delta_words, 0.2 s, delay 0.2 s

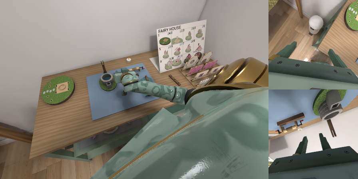R -82 469 478, -33 45 83, -94 -12 -30, 41. L -527 422 -2, -30 89 33, 74 0 68, 110. Base. Camera 592, 0 81 59, 100 0 0

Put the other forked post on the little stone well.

R right 26 down 14 away 23 tipnear 25 cw 8 tipleft 18 close 3 L right 0 B500500500
